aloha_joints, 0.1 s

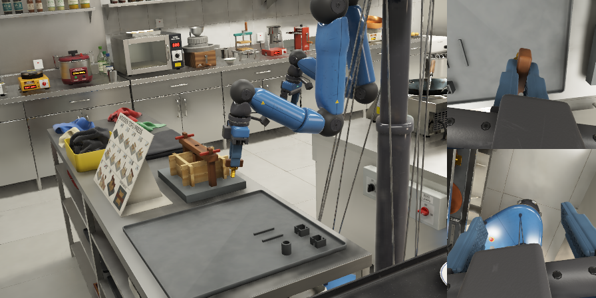R joints 20 -21 140 0 -104 -1, 324 -301 200, 24 -8 -97, -32 -95 0, 94. L joints 37 -5 127 5 -113 -5, 353 398 200, 17 3 -98, 49 -87 6, 13. Torso joints 834. Base. Camera -110 1787 719, 32 -90 -31, -95 -31 -7
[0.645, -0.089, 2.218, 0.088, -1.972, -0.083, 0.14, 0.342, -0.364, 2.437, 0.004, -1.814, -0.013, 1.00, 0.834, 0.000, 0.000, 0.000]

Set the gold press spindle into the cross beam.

[0.467, -0.047, 2.214, 0.098, -1.964, 0.397, 0.00, 0.342, -0.363, 2.437, 0.005, -1.814, -0.014, 1.00, 0.834, 0.000, 0.000, 0.000]
